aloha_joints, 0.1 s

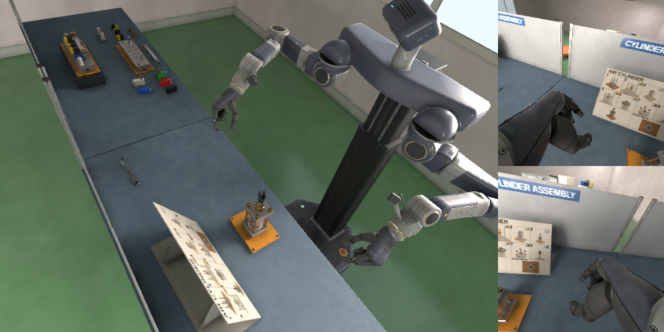R joints 82 87 -84 111 76 -54 60, 494 -280 305, 13 43 -89, 95 -31 0, 25, tips 15 19 124, 15 75 126, 6 43 74, -10 40 66, -21 39 59. L joints 103 78 -94 124 59 -42 82, 450 312 287, 42 -55 -72, -79 -61 0, 21, tips 15 -22 125, 15 -72 125, 6 -44 74, -10 -40 66, -21 -39 59. Torso joints 643. Base. Camera 998 441 1122, -44 -48 -76, -82 57 11
[1.806, 1.357, -1.632, 2.172, 1.022, -0.729, 1.430, 0.22, 0.015, -0.022, 0.125, 0.015, -0.072, 0.125, 0.006, -0.044, 0.074, -0.010, -0.040, 0.066, -0.021, -0.039, 0.059, 1.430, 1.525, -1.459, 1.941, 1.331, -0.949, 1.043, 0.26, 0.015, 0.019, 0.124, 0.015, 0.075, 0.126, 0.006, 0.043, 0.074, -0.010, 0.040, 0.066, -0.021, 0.039, 0.059, 0.643, 0.000, 0.000, 0.000]

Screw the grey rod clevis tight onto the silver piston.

[1.849, 1.476, -1.563, 2.104, 1.226, -0.744, 1.298, 0.22, 0.015, -0.022, 0.125, 0.015, -0.072, 0.125, 0.006, -0.044, 0.074, -0.010, -0.040, 0.066, -0.021, -0.039, 0.059, 1.547, 1.450, -1.416, 1.807, 1.590, -0.932, 0.657, 0.27, 0.015, 0.018, 0.124, 0.015, 0.074, 0.126, 0.006, 0.043, 0.074, -0.010, 0.040, 0.065, -0.021, 0.039, 0.059, 0.642, 0.000, 0.000, 0.000]
